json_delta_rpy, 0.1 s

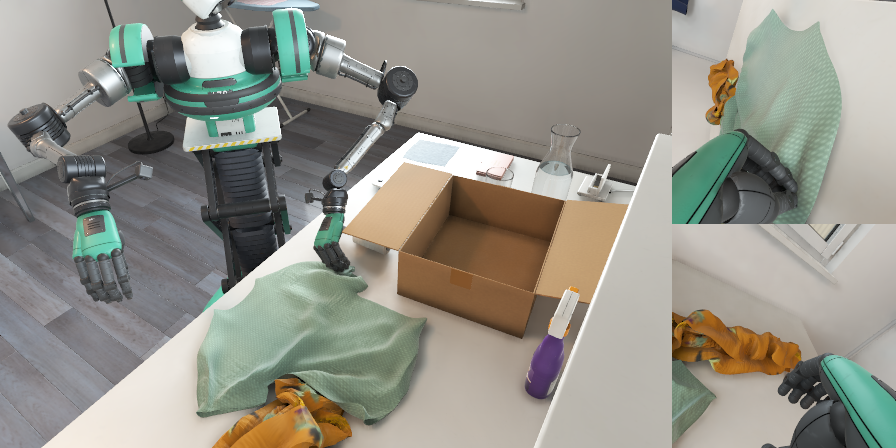R 664 -181 266, 18 4 -98, 96 21 18, 51, tips 15 14 124, 21 80 125, 4 80 125, -13 81 122, -28 83 110. L 432 240 19, 32 32 -89, -71 71 0, 0, tips 14 -42 125, 21 -53 126, 4 -50 126, -13 -48 122, -27 -49 109. Camera 1343 129 852, -79 10 -60, 16 99 -5

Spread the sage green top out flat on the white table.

{"left": {"position": {"x": -5.6, "y": -0.5, "z": 7.3}, "rotation": {"roll": -0.5, "pitch": 0.8, "yaw": 1.7}, "index": {"index_x": 0.0, "index_y": 2.2, "index_z": -0.4}}}
